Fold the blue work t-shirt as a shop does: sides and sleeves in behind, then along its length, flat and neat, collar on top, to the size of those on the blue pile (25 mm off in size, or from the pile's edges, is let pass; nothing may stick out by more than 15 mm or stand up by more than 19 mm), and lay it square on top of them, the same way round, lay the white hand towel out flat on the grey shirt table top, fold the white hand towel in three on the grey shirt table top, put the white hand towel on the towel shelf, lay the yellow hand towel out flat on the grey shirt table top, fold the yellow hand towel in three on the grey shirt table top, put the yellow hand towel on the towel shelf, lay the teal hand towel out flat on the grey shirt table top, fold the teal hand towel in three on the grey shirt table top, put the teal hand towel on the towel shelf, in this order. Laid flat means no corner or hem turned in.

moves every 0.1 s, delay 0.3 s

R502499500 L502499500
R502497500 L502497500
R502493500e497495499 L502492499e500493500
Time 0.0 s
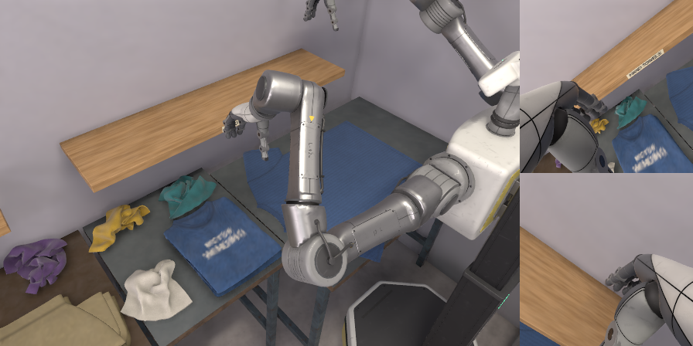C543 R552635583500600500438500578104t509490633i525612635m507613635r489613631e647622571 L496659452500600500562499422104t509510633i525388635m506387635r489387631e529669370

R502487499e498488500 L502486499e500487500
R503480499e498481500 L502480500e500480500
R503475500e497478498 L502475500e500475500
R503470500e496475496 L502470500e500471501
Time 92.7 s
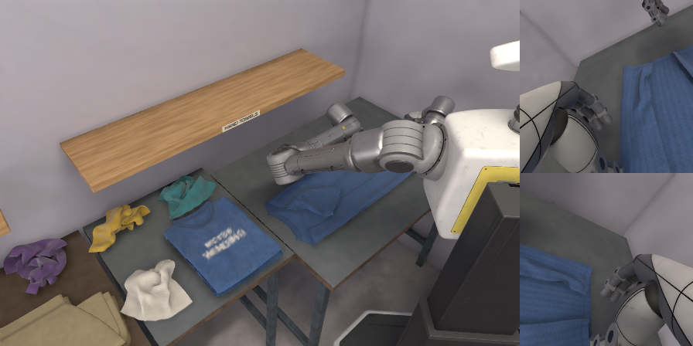C543 R656756581499600500484500599054t513516634i525585635m507586635r488586631e723719493 L591759578499600499454499411054t513484634i525414635m507414635r489414631e524706486

R508510494500515499500 L526503521501509500500
R507510496500515499500 L525503521501509500500
R506510496500515500500 L525504521500510500500
R505510496499514500500e489503498 L525504520500509500500
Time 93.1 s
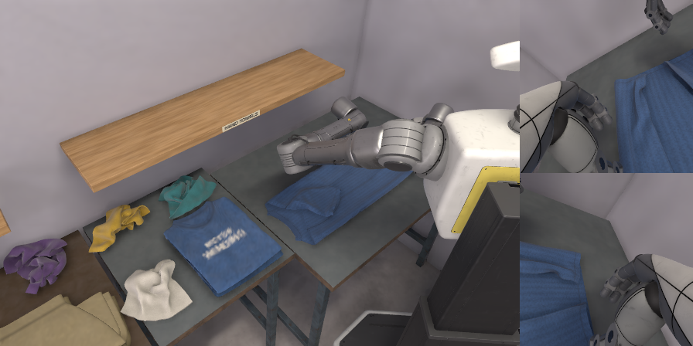C543 R660760578499600500505500600054t513516634i525585635m507586635r488586631e720724489 L601761588499600500442499418054t513484634i525414635m507414635r489414631e533705497

R504511497499514500500 L526505519500508501500
R504510498499515500500 L526507518499508501500
R503510498498515501500 L526508517499508501500
R503510499498514501500 L526509517499508502500
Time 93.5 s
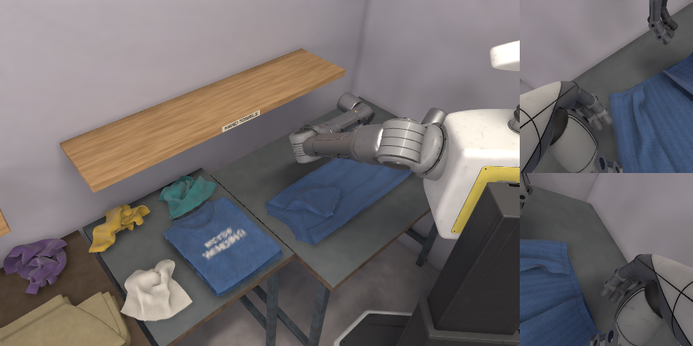C543 R661764577499600499526501597054t513516634i525585635m507586635r488586631e715726487 L611764596499600499432498427054t513484634i525414635m507414635r489414631e544702507

R504510499498514501500 L527510516499508502500
R504511499498515501500 L528511516499508502500
R503511498498515501500 L529512515499508502500
R503510498498513500500 L527510514500507502500
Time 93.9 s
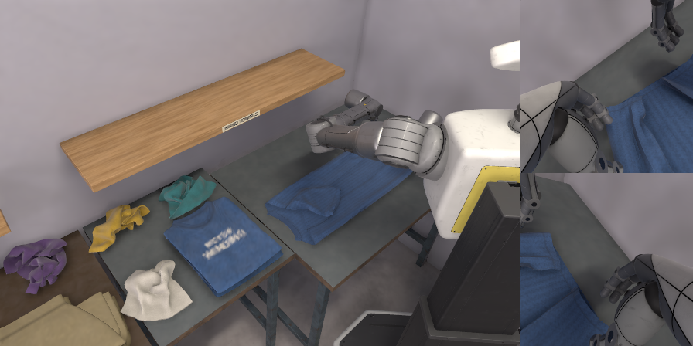C543 R663769577497600497546504589054t513516634i525585635m507586635r488586631e709727486 L621768604496600497424495435054t513484634i525414635m507414635r489414631e559699516

R502508498499512500500 L524509512500506502500
R502506498499510500500 L519507509500505502500
R500505499499507500500 L516505505500504501500
R501504499499505500500 L511503501500503501500e548481507
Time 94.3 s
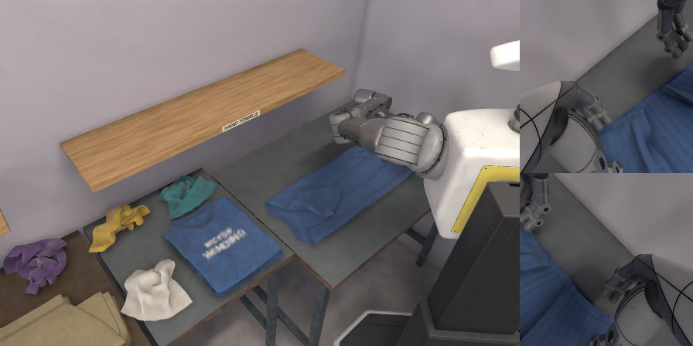C543 R664774577495600495562507578054t513516634i525585635m507586635r488586631e702727486 L632773610494600495418492444054t513484634i525414635m507414635r489414631e579696523

R501502498500503500500 L506501499e538481506
R501500498 Le523487503
hold
L499496495
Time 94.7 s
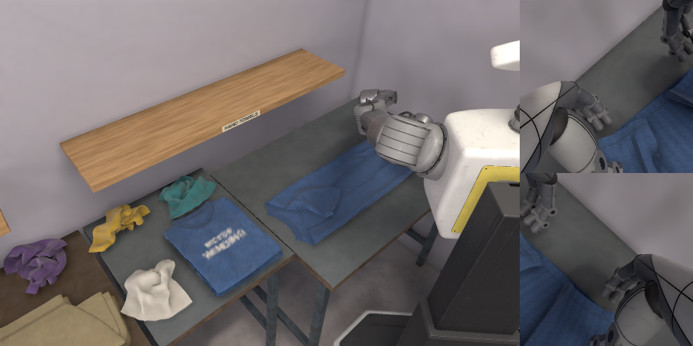C543 R664776577494600494568509573054t513516634i525585635m507586635r488586631e700727486 L637776613492600495415491448054t513484634i525414635m507414635r489414631e597689526

hold
hold
hold
hold
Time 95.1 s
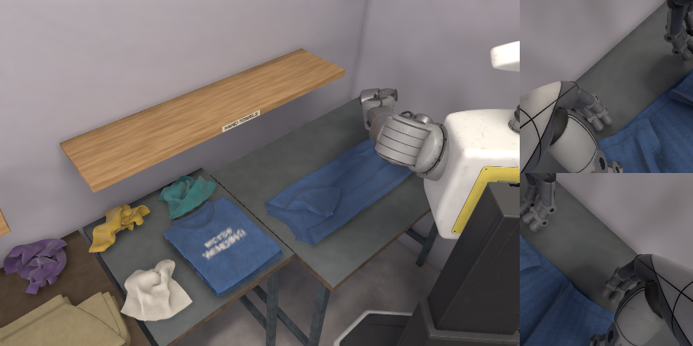C543 R664776577494600494568508573054t513516634i525585635m507586635r488586631e700727486 L637776613492600495415491448054t513484634i525414635m507414635r489414631e600687526

R501499499
hold
R501499498
hold
R501499499
hold
R500501499 L500500495e499504499
R500507499e501504504 L500506495e499509499
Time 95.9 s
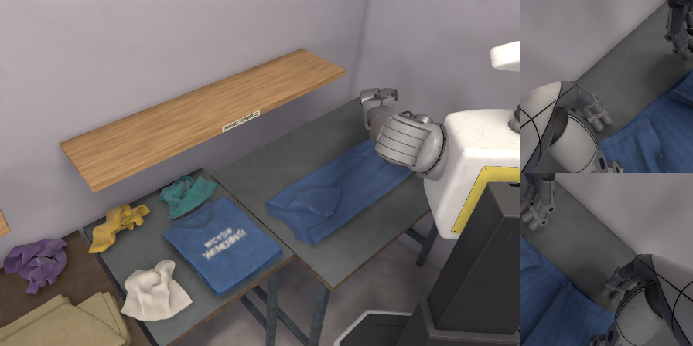C543 R665776577494600494568508573054t513516634i525585635m507586635r488586631e700727486 L637776613492600495415491448054t513484634i525414635m507414635r489414631e600687526

R500512499e501509504 L499511495e500514499
R501512499e500510503 L499510495e501513499
Le501507500
L500498495
hold
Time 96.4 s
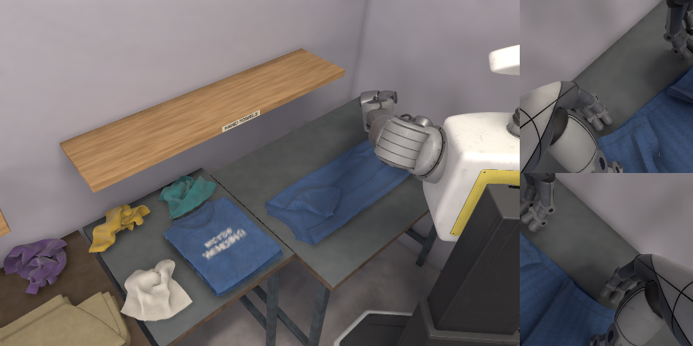C543 R664780577494600494568508573054t513516634i525585635m507586635r488586631e701731487 L637780613492600495415491448054t513484634i525414635m507414635r489414631e600692526

hold
hold
R499501500 L498497496501498500500e485505500
R499501500 L497497494501496500500e470509499
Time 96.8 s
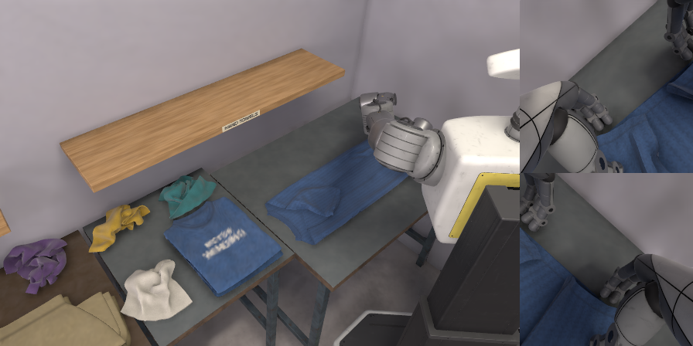C543 R665780577494600494568508573054t513516634i525585635m507586635r488586631e701732487 L637780613492600495415491448054t513484634i525414635m507414635r489414631e600692526

R499501499 L496498493500494500500e467509499
R499502498 L496499493500493499500e475507499
R500502499 L498499494500491499500e482506498
R500501500 L499499495501491499500
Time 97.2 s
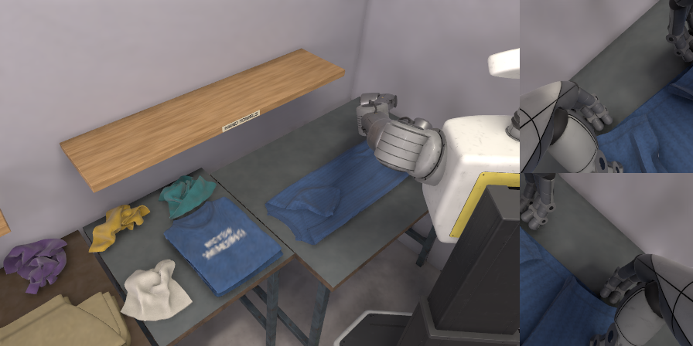C543 R664781577494600494568508573054t513516634i525585635m507586635r488586631e700731487 L636780613492600495417491445054t513484634i525414635m507414635r489414631e590695526

R500501500 L500500496501494500500
R499502500 L499502497500496500500
R499502500 L500502498
R500503499 L499504498
